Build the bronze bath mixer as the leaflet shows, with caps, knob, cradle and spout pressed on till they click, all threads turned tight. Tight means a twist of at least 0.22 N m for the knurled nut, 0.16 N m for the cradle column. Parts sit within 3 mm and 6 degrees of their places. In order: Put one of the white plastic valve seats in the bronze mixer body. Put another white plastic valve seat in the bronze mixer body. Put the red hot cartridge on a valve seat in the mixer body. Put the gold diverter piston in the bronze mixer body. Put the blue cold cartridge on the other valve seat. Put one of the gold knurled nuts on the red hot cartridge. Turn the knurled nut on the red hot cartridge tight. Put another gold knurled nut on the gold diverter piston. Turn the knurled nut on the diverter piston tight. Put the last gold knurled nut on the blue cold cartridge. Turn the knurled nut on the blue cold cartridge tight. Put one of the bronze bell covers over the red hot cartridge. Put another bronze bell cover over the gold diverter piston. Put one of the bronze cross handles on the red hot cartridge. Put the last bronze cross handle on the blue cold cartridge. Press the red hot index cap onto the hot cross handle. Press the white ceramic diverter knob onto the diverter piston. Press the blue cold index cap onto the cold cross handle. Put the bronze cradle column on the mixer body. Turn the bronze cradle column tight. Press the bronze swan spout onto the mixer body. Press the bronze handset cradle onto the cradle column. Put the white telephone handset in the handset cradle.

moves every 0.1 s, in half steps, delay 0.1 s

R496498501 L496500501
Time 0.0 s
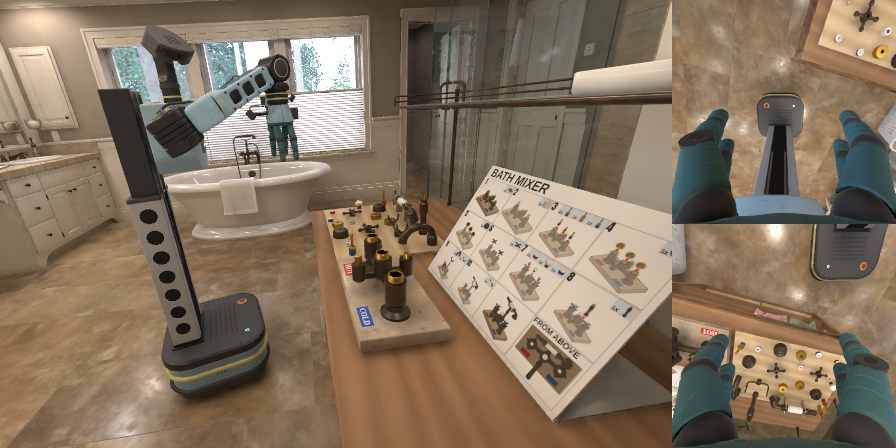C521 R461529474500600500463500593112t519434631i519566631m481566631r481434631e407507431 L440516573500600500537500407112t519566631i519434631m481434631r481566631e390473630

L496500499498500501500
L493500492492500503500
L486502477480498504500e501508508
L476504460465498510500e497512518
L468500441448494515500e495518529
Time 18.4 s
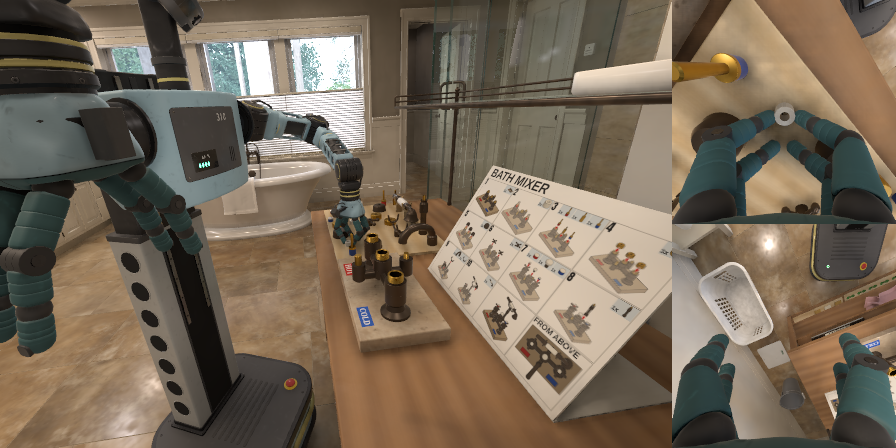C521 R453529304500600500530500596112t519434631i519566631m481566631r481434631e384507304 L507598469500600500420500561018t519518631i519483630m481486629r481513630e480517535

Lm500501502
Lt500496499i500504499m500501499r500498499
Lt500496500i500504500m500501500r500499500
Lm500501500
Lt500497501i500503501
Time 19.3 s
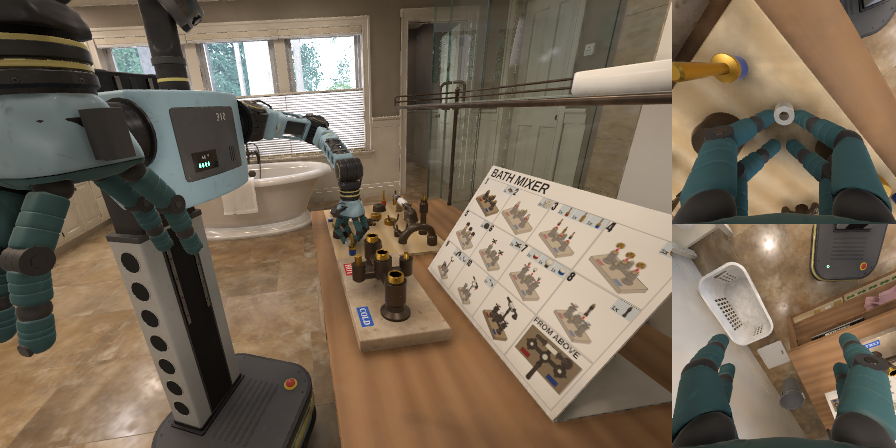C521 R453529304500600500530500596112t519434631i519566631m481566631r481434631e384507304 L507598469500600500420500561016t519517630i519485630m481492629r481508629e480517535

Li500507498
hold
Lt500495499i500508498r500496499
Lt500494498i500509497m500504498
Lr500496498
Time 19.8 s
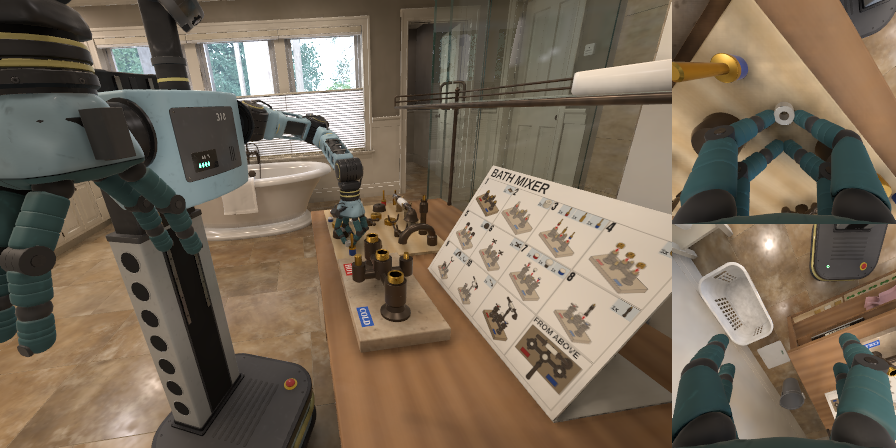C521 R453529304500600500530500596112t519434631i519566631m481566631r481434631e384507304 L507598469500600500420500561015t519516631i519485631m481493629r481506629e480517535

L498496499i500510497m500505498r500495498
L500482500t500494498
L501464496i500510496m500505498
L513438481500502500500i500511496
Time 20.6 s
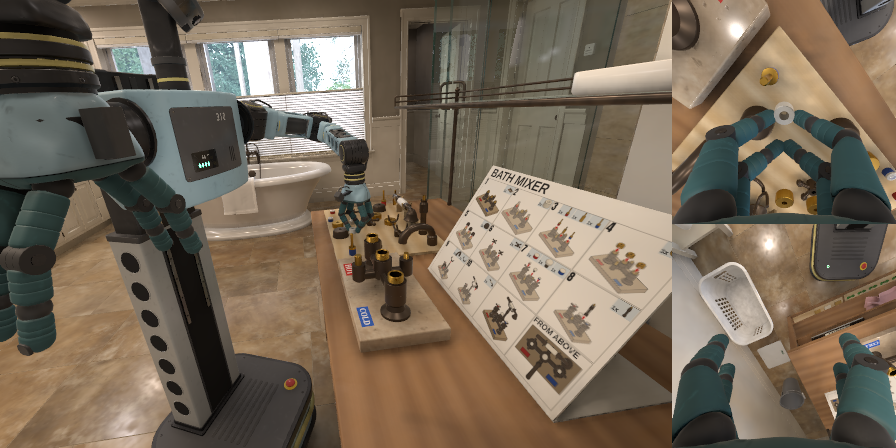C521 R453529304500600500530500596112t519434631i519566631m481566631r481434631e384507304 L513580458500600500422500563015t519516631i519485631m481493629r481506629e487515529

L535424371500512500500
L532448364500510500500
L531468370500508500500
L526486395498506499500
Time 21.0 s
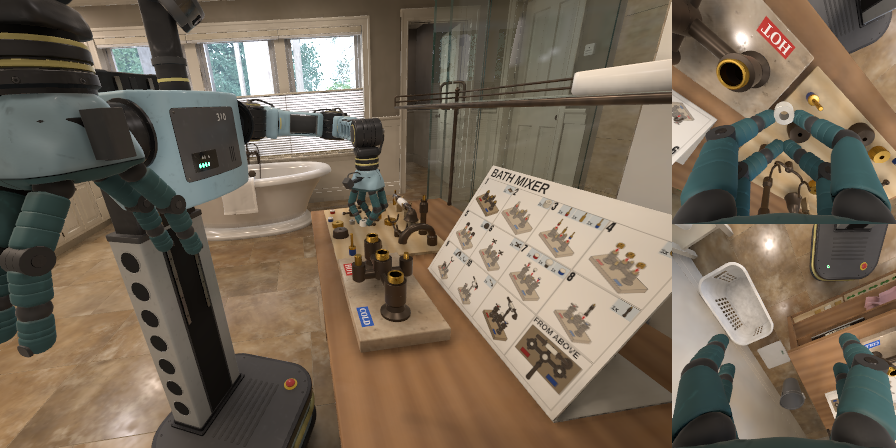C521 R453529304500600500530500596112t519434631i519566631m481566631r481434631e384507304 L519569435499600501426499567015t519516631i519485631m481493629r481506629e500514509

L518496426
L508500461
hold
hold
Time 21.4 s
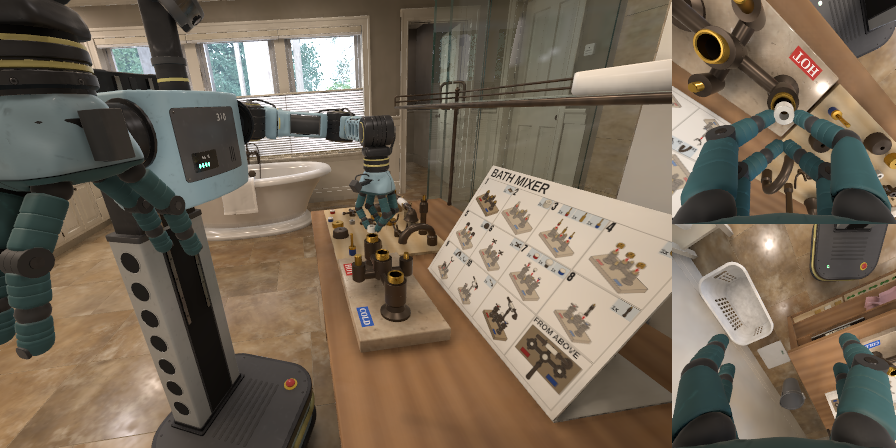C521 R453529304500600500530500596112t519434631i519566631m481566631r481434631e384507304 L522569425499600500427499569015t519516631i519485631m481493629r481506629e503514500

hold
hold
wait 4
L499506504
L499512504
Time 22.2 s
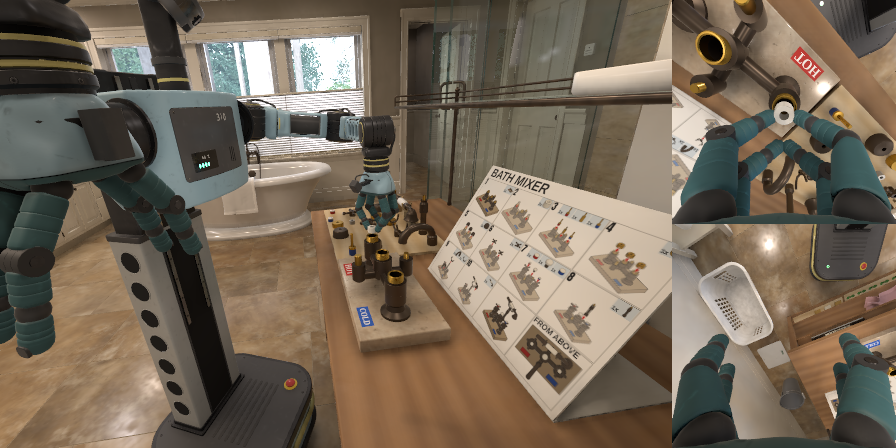C521 R453529304500600500530500596112t519434631i519566631m481566631r481434631e384507304 L522569425500600500427500569015t519516631i519485631m481493629r481506629e503514500

L499516504501500498500
L497516503
L498512501
hold
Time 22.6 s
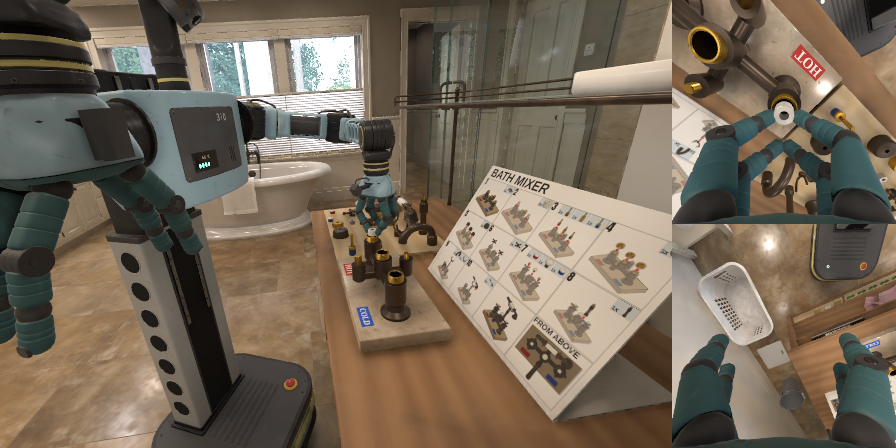C521 R453529304500600500530500596112t519434631i519566631m481566631r481434631e384507304 L522572426500600500427500569015t519516631i519485631m481493629r481506629e503515500

hold
Lt500495498i500508497m500505498r500496498
Lt500498499i500503499m500502499r500499499
Lt500501500i500499500m500499500r500501500
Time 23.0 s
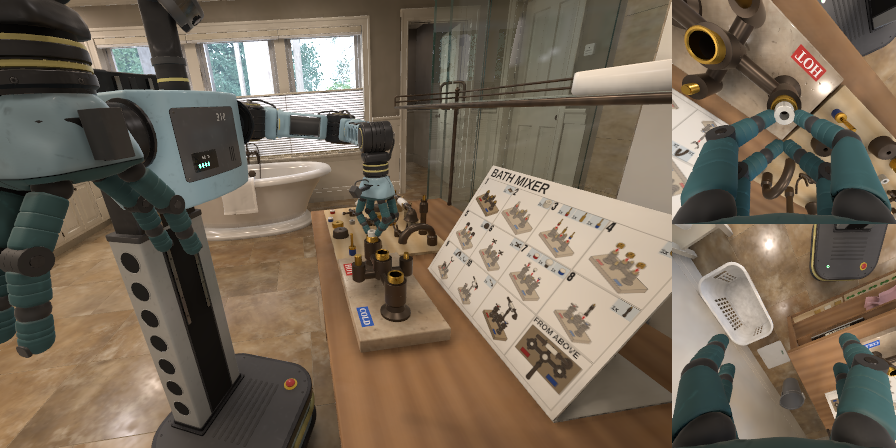C521 R453529304500600500530500596112t519434631i519566631m481566631r481434631e384507304 L522572425501600500427500569015t519517631i519485630m481493629r481506629e503515500

Lt500503500i500496500m500496500r500503500
Lt500505500i500494500m500494500r500505500
Lt500509500i500490500m500487501r500514501
Li500490500m500487501r500514501
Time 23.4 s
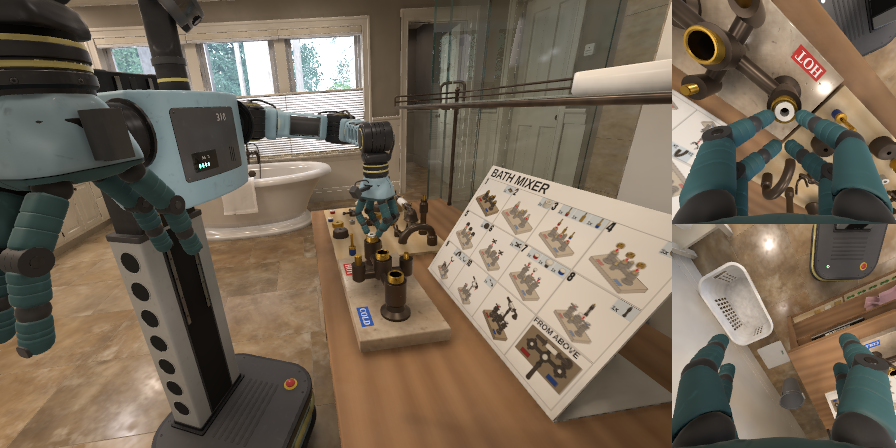C521 R453529304500600500530500596112t519434631i519566631m481566631r481434631e384507304 L522572425501600500427500569025t519522631i519480630m481488630r481511629e503516500

Lt500502500i500496500r500512501
L499496504m500494501
L499484504r500503501
L499472512
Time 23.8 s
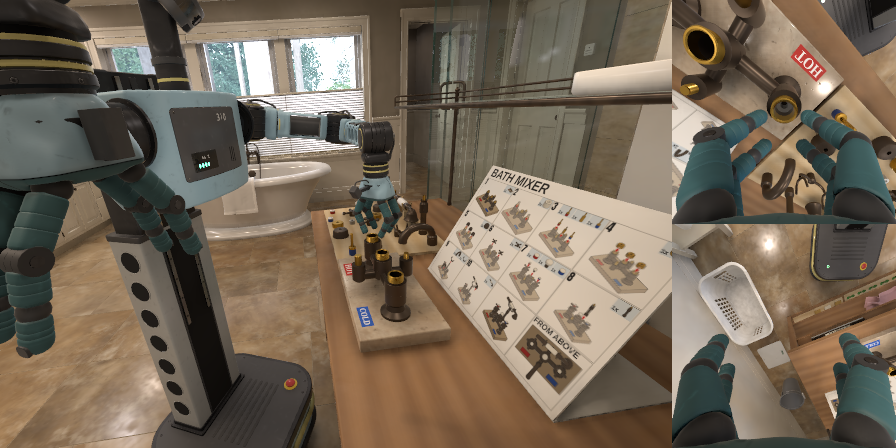C521 R453529304500600500530500596112t519434631i519566631m481566631r481434631e384507304 L522572426501600500427500569032t519524631i519475631m481478631r481523631e503515500

L494480544500498500500e490486539
L489498586500494500500e476488574
L486516622500488500500i500501501
L484528643499480502500
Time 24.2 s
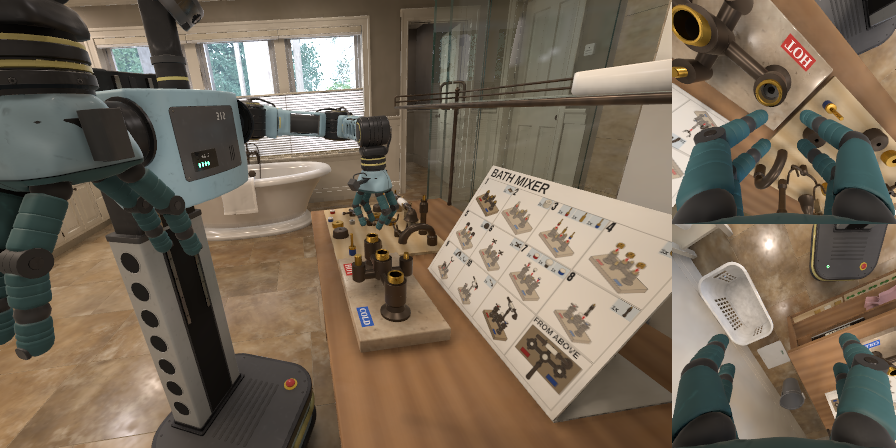C521 R453529304500600500529500596112t519434631i519566631m481566631r481434631e384507304 L520570437501600500425501566032t519524631i519476631m481477631r481523631e499513511

L482532651499474502500
L482534653501470502500
L480534652502466501500
L480534652502464501500
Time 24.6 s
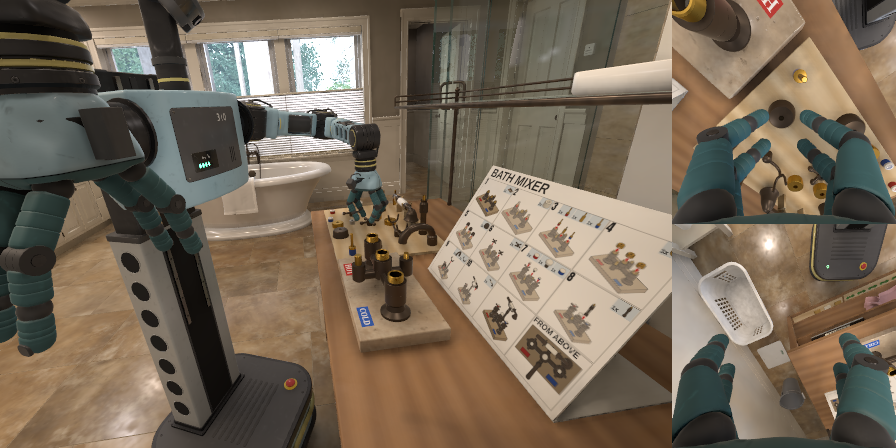C521 R453529304500600500530500596112t519434631i519566631m481566631r481434631e384507304 L518576463500600500415501553031t519524631i519477631m481477631r481523631e485513532

L480536650502464501500
L480536650502466501500
L480538650502468501500
L480536650500470500500
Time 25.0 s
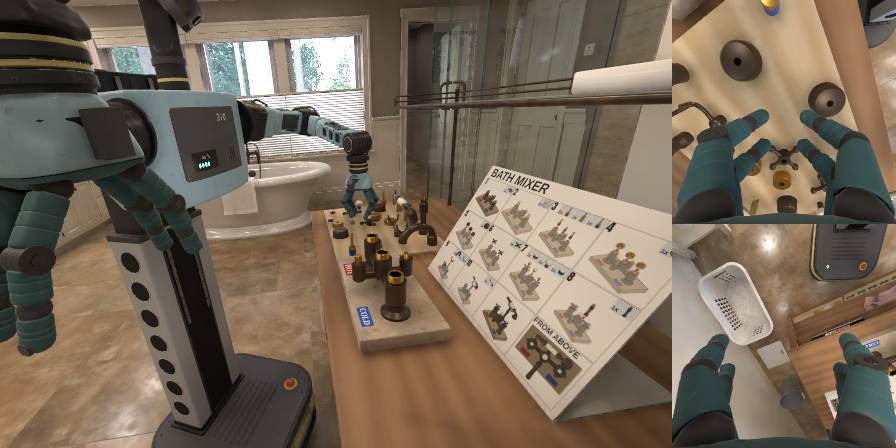C521 R453529304500600500530500596112t519434631i519566631m481566631r481434631e384507304 L515582489500600500406500534031t519524631i519477631m481477631r481523631e466508545

L478534643500474500500
L479530633500480500500
L482522605e444482516
L487514573
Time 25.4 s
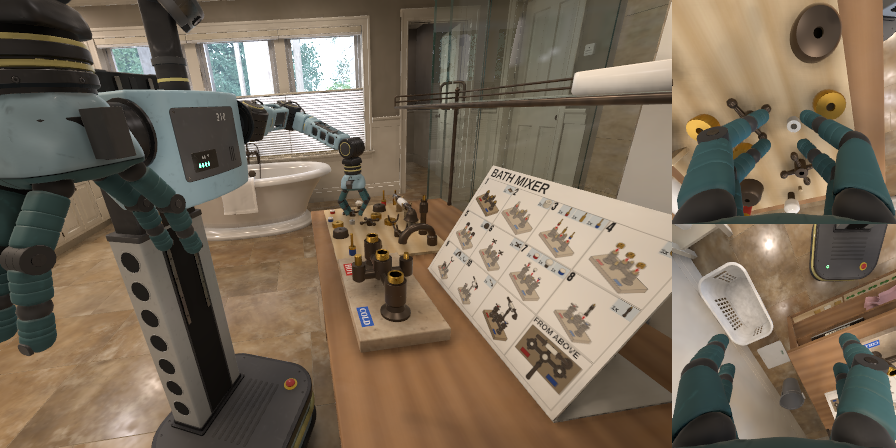C521 R453528304500600500530500596112t519434631i519566631m481566631r481434631e384507304 L511588512500600499402500522031t519524631i519477631m481477631r481523631e452502550

L492506539502498501500
hold
hold
L498500499
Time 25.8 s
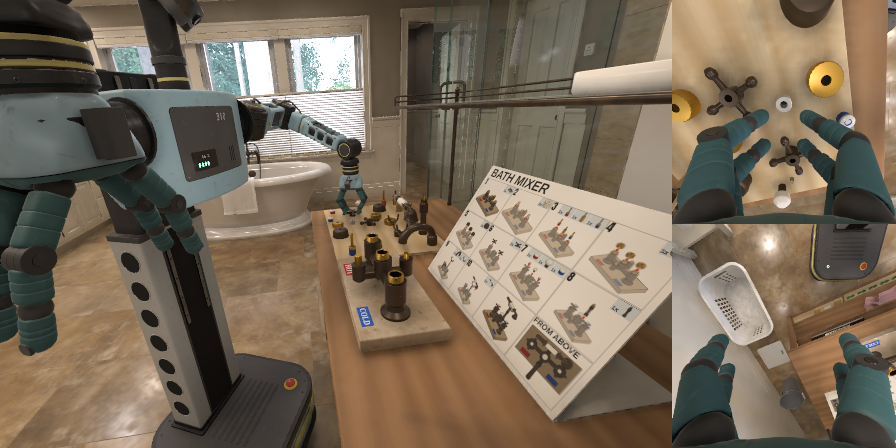C521 R453529304500600500530500596112t519434631i519566631m481566631r481434631e384506304 L510589517500600500402500521031t519524631i519477631m481477631r481523631e449502551

hold
hold
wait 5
L499508498
L499518498
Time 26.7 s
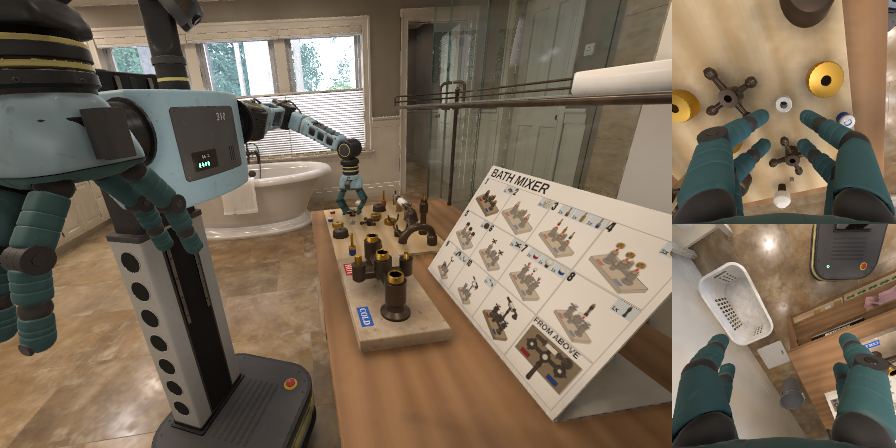C521 R453529304500600500530500596112t519434631i519566631m481566631r481434631e384506304 L510589517500600500402500521031t519524631i519477631m481477631r481523631e450502550

L497530497
L496538499
L498536499
L498530501
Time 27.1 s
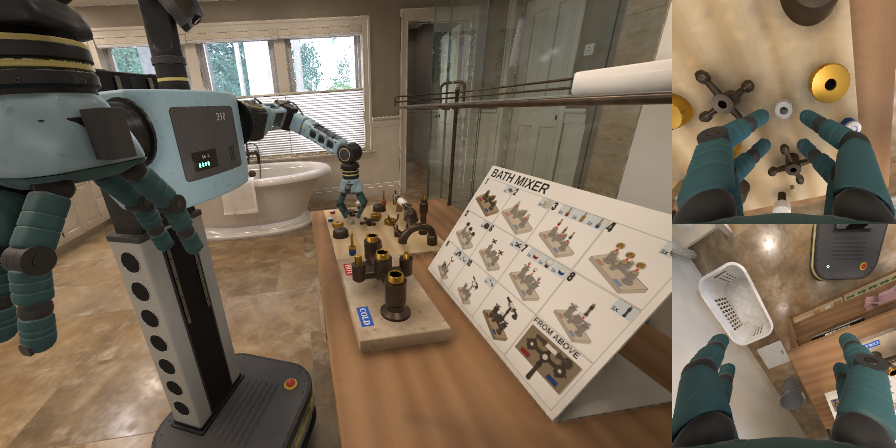C521 R453529304500600500530500596112t519434631i519566631m481566631r481434631e384506304 L510594516500600500402500521031t519524631i519477631m481477631r481523631e452503550

L498518501
hold
L498502499
Lt500495500i500506500m500506500r500494500
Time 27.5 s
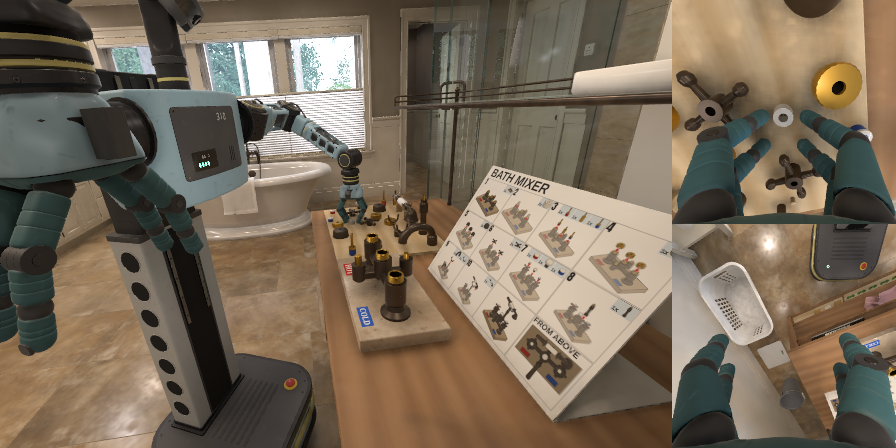C521 R453529304500600500530500596112t519434631i519566631m481566631r481434631e384506304 L510598516500600500402500521031t519524631i519477631m481477631r481523631e453504550

Lt500489500m500510500r500489500
Li500506500m500505500r500494500
Lt500495500i500506500m500505500r500494500
Li500502500m500501500r500498500
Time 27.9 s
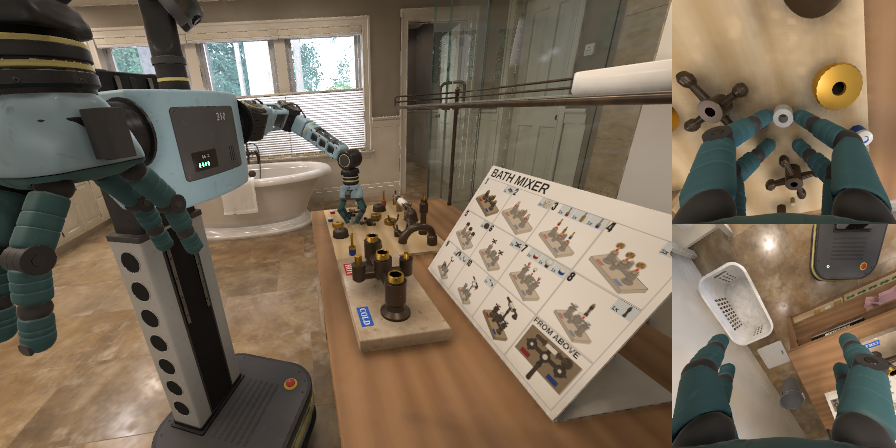C521 R453529304500600500530500596112t519434631i519566631m481566631r481434631e384506304 L510598516500600500402500521017t519515631i519481632m481484631r481516631e453504550

Lt500497499i500507497m500506498r500494498
Lt500493497i500511495m500510496r500490496
Li500512495m500511496r500489495
Lt500492497i500512496m500509497
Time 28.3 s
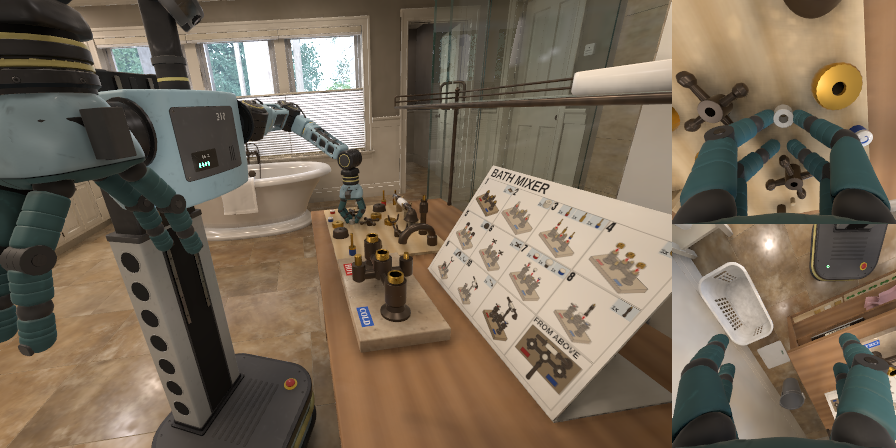C521 R453529304500600500530500596112t519434631i519566631m481566631r481434631e384506304 L510598516500600500402500521015t519515631i519484631m481492628r481507628e453504550

Lr500495498
hold
hold
L498484499
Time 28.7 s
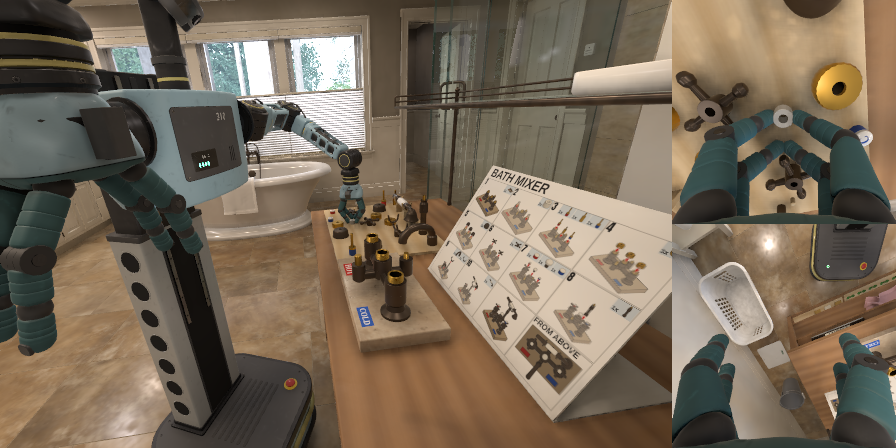C521 R453529304500600500530500596112t519434631i519566631m481566631r481434631e384506304 L510598516500600500402500521014t519514631i519484631m481493628r481506628e453504550

L500468494
L500454463
L499448425500502500500
L501448388500508500500
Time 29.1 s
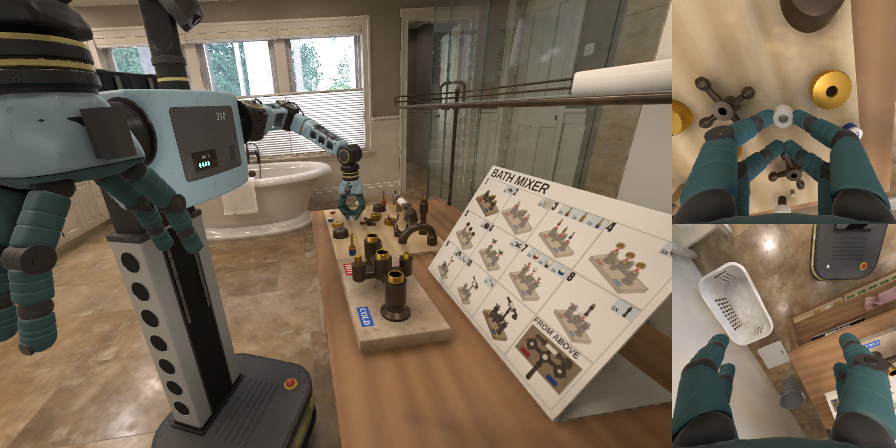C521 R453528304500600500530500596112t519434631i519566631m481566631r481434631e384506304 L510591511500600500402500521014t519514631i519484631m481493628r481506628e453503550

L504448369500512500500
L506450361500516500500
L509450358498518499500
L511452358498520499500
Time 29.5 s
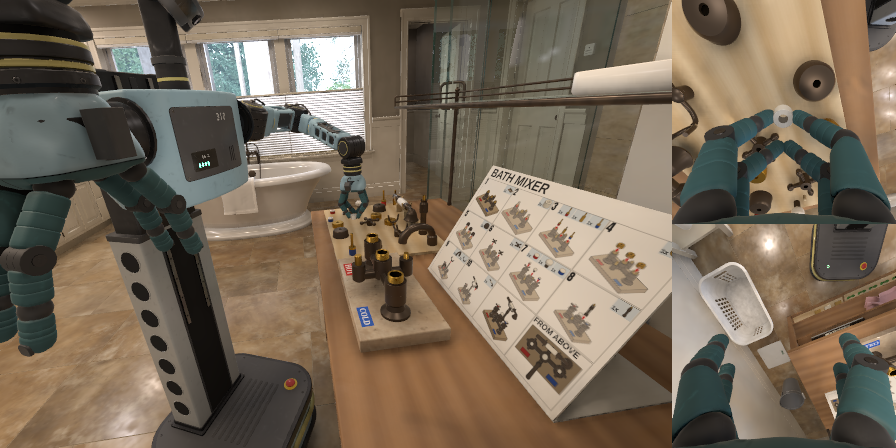C521 R453529304500600500530500596112t519434631i519566631m481566631r481434631e384506304 L511582488500600501404500529014t519514631i519484631m481493628r481506628e466508545

L515454359498522499500
L519456358500524500500e609524419
L521458359500526500500e609512403
L522460357500526500500
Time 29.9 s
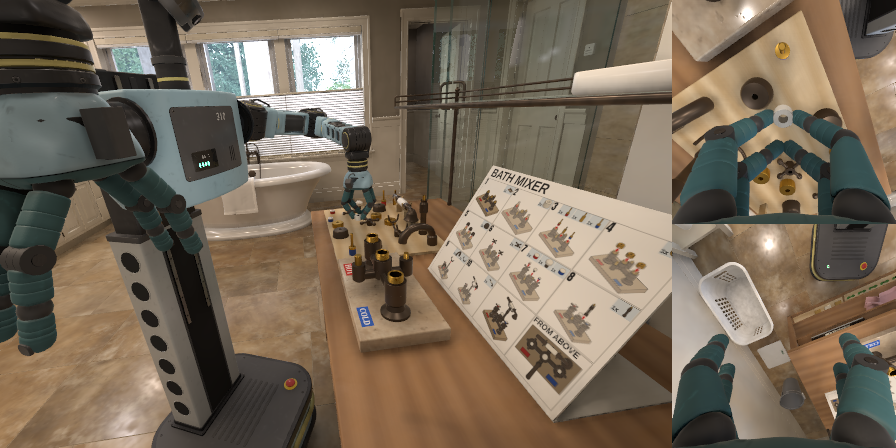C521 R453529304500600500530500596112t519434631i519566631m481566631r481434631e384506304 L515575463500600501409500542014t519514631i519484631m481493628r481506628e484512532

L524464357498526499500
L522468355498526499500
L522472355498526499500
L518478354498526499500
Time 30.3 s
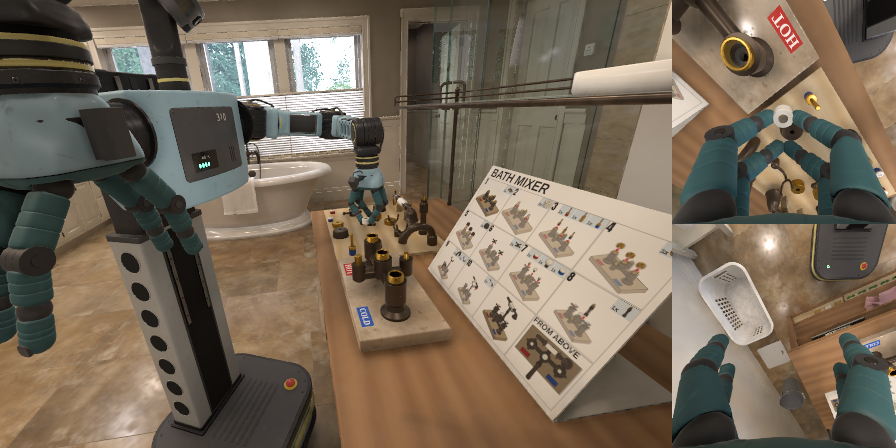C521 R453529304500600500530500596112t519434631i519566631m481566631r481434631e384507304 L519569437500600501417499556014t519514631i519484631m481493628r481506628e499513511

L517484353498526499500
L515492353496524499500e528496356
L515496353496522499500e515496351
L515500353497520497500e501494351
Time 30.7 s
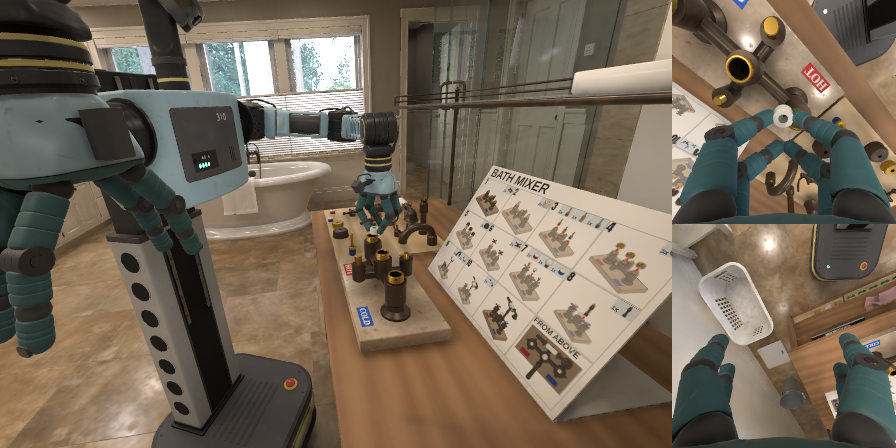C521 R453529304500600500530500596112t519434631i519566631m481566631r481434631e384507304 L522567411499600501426498567014t519514631i519484631m481493628r481506628e505513486

L517504353499518498500e484496344
L517508360499514498500e468492349
L518510370497510497500
L514508400
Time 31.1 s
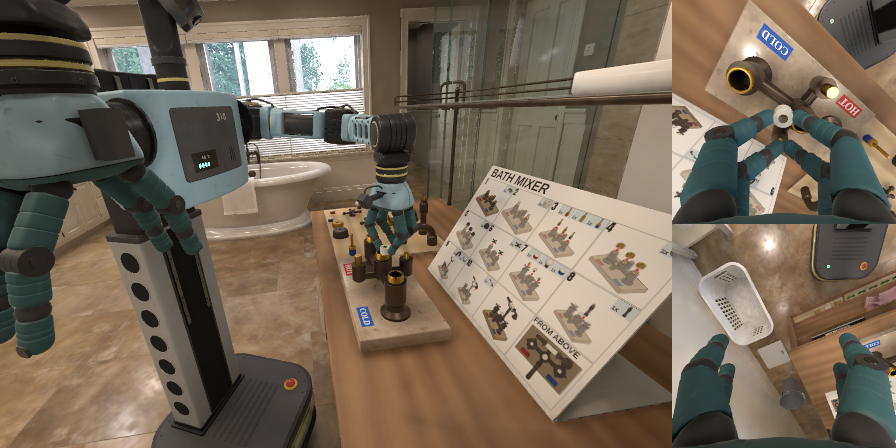C521 R453529304500600500530500596112t519434631i519566631m481566631r481434631e384507304 L525568386499600501433498574014t519514631i519484631m481493628r481506628e501512458

L511506435497502497500
L506504469
hold
L502502501
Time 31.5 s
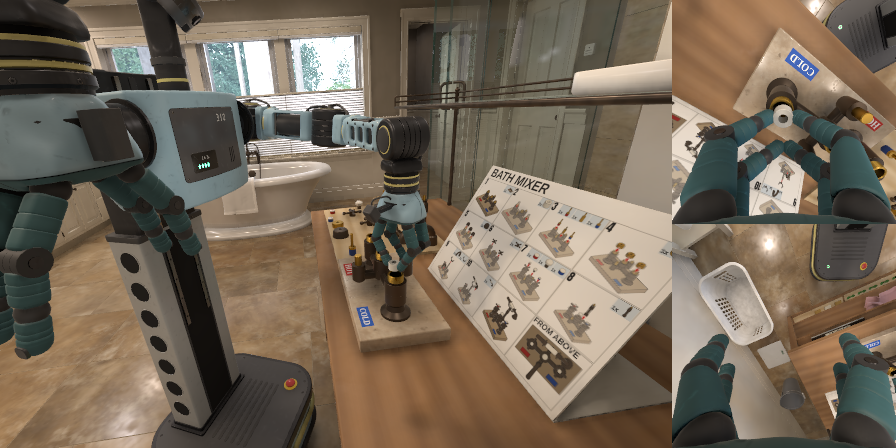C521 R453529304500600500530500596112t519434631i519566631m481566631r481434631e384507304 L526569377500600501433499575014t519514631i519484631m481493628r481506628e495511447

hold
hold
hold
hold
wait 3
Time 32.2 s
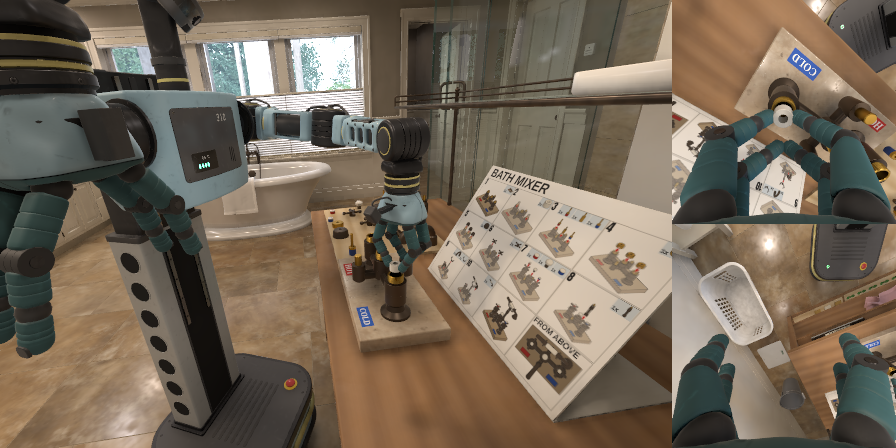C521 R453529304500600500530500596112t519434631i519566631m481566631r481434631e384507304 L527569377500600500433500574014t519514631i519484631m481493628r481506628e495512448

hold
L499498504
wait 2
L498504506
L498510506
L498516506
L499516504
hold
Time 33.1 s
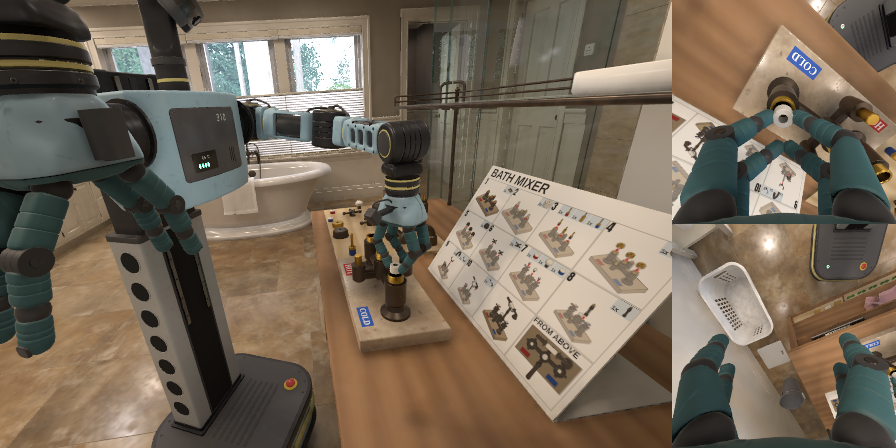C521 R453529304500600500530500596112t519434631i519566631m481566631r481434631e384507304 L527571378500600500433500574014t519514631i519484631m481493628r481506628e496513448

hold
hold
hold
L499494504
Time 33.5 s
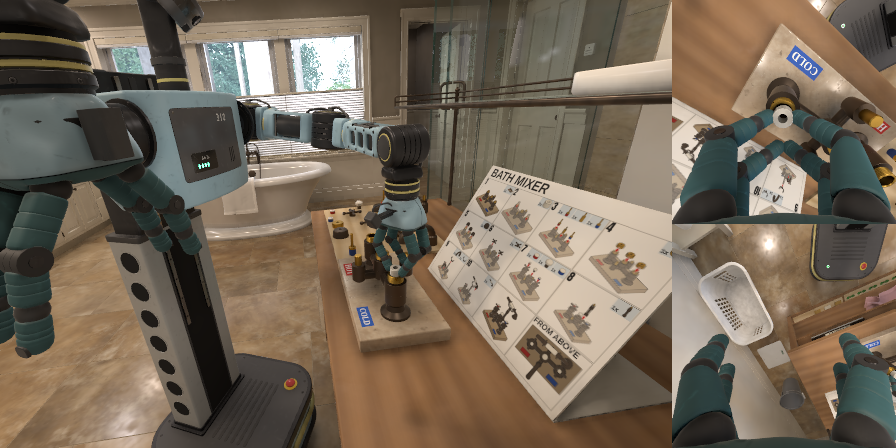C521 R453529304500600500530500596112t519434631i519566631m481566631r481434631e384507304 L527572378500600500433500575014t519514630i519483631m481493628r481506628e495513448

L499486504
hold
L498490501
hold
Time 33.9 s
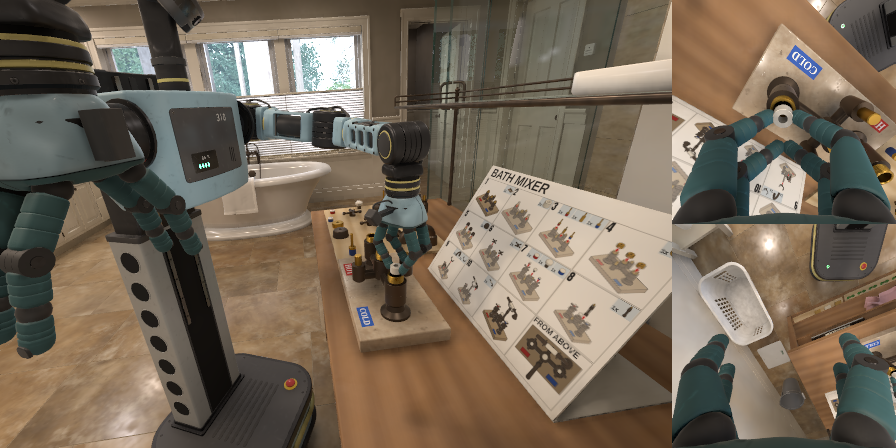C521 R453529304500600500530500596112t519434631i519566631m481566631r481434631e384507304 L527570378500600500433500574014t519514630i519483631m481493628r481506628e496512448

hold
hold
L499502504499500498500
L497504503497500497500
L497510503
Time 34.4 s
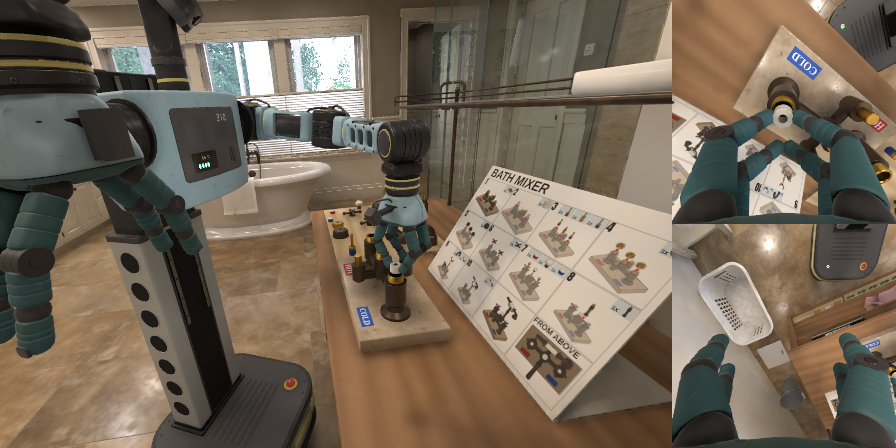C521 R453529304500600500530500596112t519434631i519566631m481566631r481434631e384507304 L527570378501600500433501574014t519514630i519483631m481493628r481506628e496512449

L497512503
L499510504
hold
L499502504
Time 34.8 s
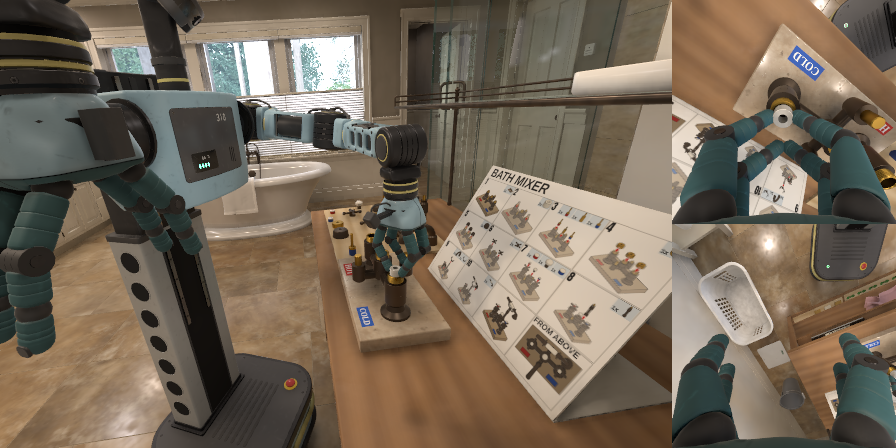C521 R453529304500600500530500596112t519434631i519566631m481566631r481434631e384507304 L527572378501600499433502574014t519514630i519484631m481493628r481506628e496513449

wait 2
Lt500496499i500506498m500502499r500498499
Lt500499500i500499500m500500501r500501500
Lt500502500i500498500m500498500r500502500
Lt500505500i500496500m500496500r500504500
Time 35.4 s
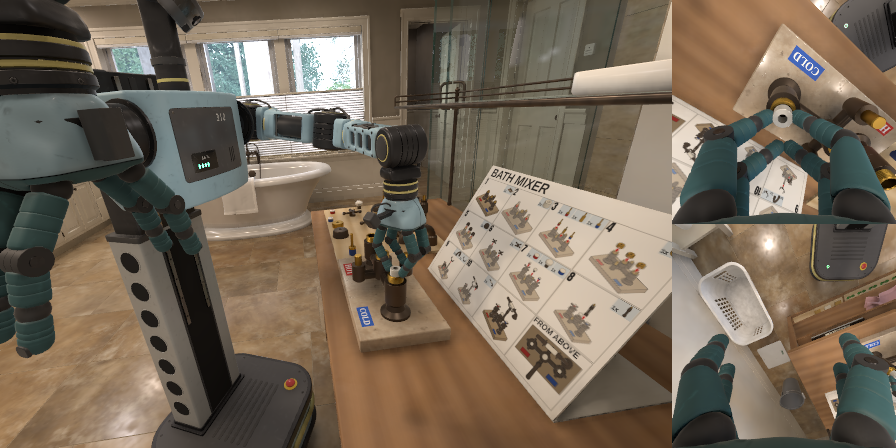C521 R453529304500600500530500596112t519434631i519566631m481566631r481434631e384507304 L527572378501600499433502574017t519514630i519481631m481493629r481508628e496513449

Lt500510500i500493499m500488500r500511501
Lt500511501i500492500m500487502r500513502
Lt500509501i500494500m500488502r500512502
Lt500502501i500500501r500508502
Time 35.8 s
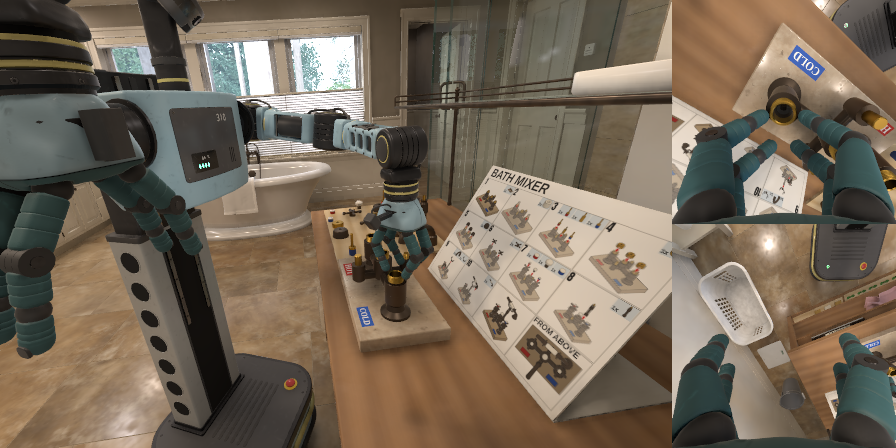C521 R453529304500600500530500596112t519434631i519566631m481566631r481434631e384507304 L527572378501600499433502574034t519525631i519475631m481481630r481519630e496514449

L497490503t500499500i500502500m500496501
L499476504t500497500
L499468529
L498472570t500499500m500499500r500501500
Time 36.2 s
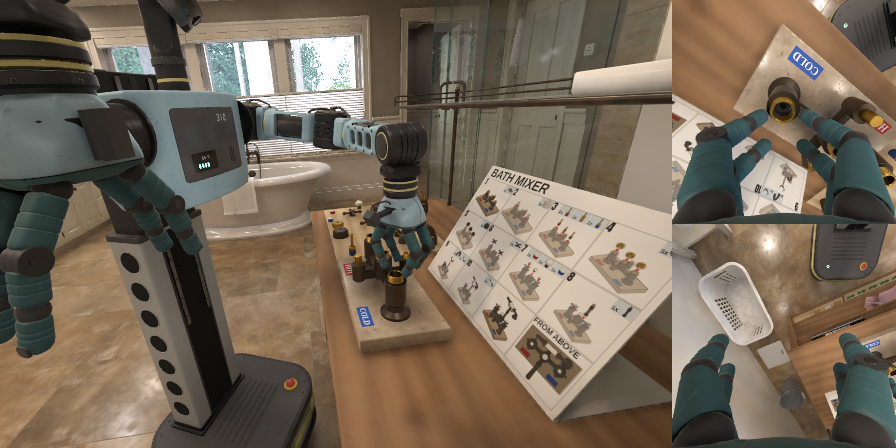C521 R453529304500600500530500596112t519434631i519566631m481566631r481434631e384507304 L527569379501600499433502574031t519524631i519476631m481478631r481523631e497512451

L498482615500494500500e548500623
L499492645499486502500e543502650
L499498657499478502500t500499500i500501500r500499500e528502657
L499502659501472502500m500501500r500499500
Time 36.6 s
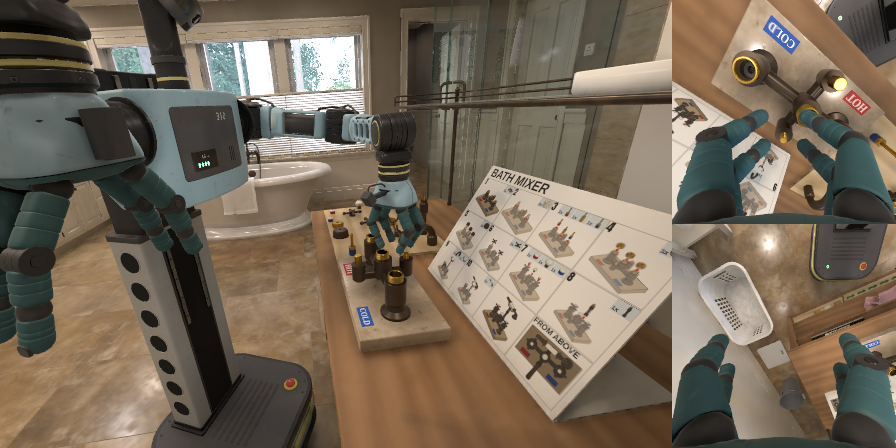C521 R453529304500600500529500596112t519434631i519566631m481566631r481434631e384507304 L527567400502600498429503570031t519523631i519476631m481477631r481523631e505512475

L499502659501468502500t500497499i500504499m500503499r500497499
L501504660501464502500t500494498i500509498m500509498r500491498
L503504660501460502500t500498499i500503499m500502499r500497499
L505506661501458502500t500496499i500506498m500506498r500493498e457498636
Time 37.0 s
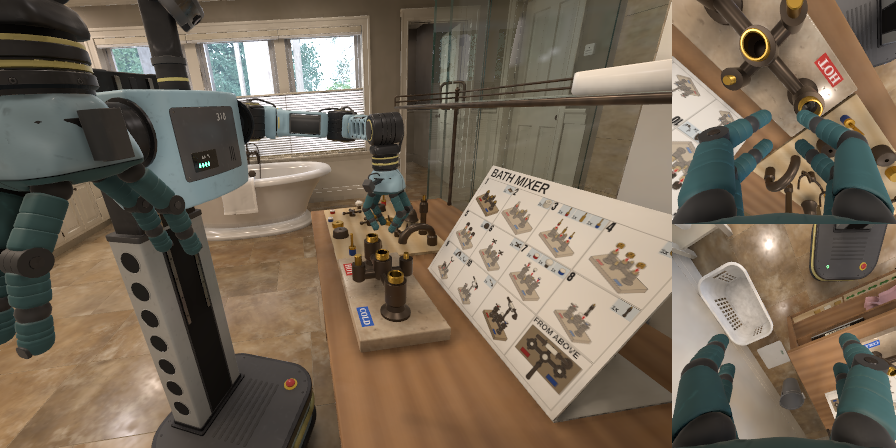C521 R453529304500600501530500596112t519434631i519566631m481566631r481434631e384507304 L527568427502600498416503554021t519519630i519482630m481482630r481518630e502514501

L507506659501456502500t500501501i500500501m500500501r500500501e450488625
L509508660501454502500i500498501m500498501r500503501
L511506660501452502500t500501501i500500501m500499501r500500501
L513506659501450502500i500498501m500498501r500503501
